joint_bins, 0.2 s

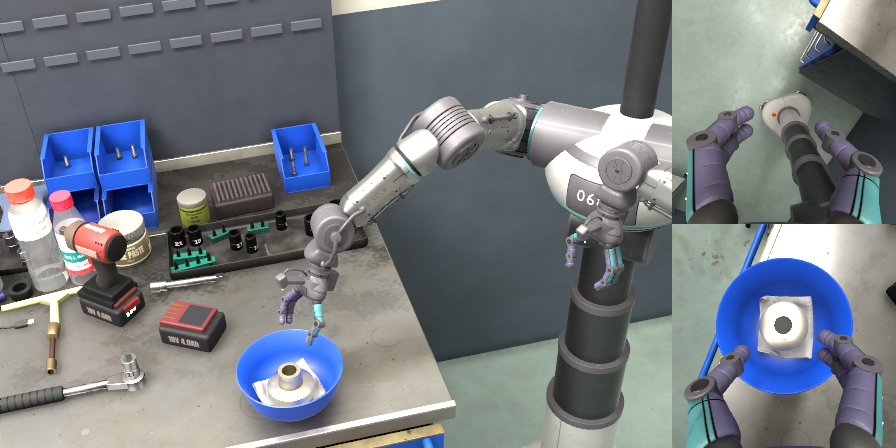R joints 119 1 -32 71 -130 30 -122, 482 -337 136, 45 -15 -88, -32 -95 0, 50, tips 0 -31 96, 8 30 97, -8 30 97. L joints 100 26 107 125 96 96 -11, 260 30 232, 22 -13 -97, -35 -94 5, 45, tips 0 29 96, 8 -27 97, -8 -28 97. Torso joints 415. Camera 1176 256 985, -66 -48 -58, -55 83 -7

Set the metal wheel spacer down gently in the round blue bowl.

144 122 123 141 126 135 128 154 128 128 128 128 128 128 128 128 128 128 128 128 128 128 128 128 139 128 128 128 128 128 128 128 128 128 128
